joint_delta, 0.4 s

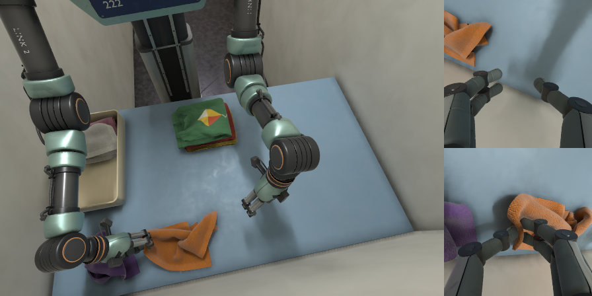R joints 28 7 58 30 -84 -115, 579 -202 62, 7 40 -91, -34 87 36, 0, tips 0 -7 142, 12 10 145, -12 10 145. L joints 21 -7 90 4 -99 -74, 566 155 164, 20 -18 -96, -20 95 -22, 44, tips 0 31 146, 12 -30 147, -12 -29 147. Torso joints 801. Base. Camera 625 28 760, -39 10 -92, 26 96 0

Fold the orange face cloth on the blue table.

R524456467462504486500t500520489i500481491m500480491 L500499499499501500501t500500500i500500500m500500500 B504496470
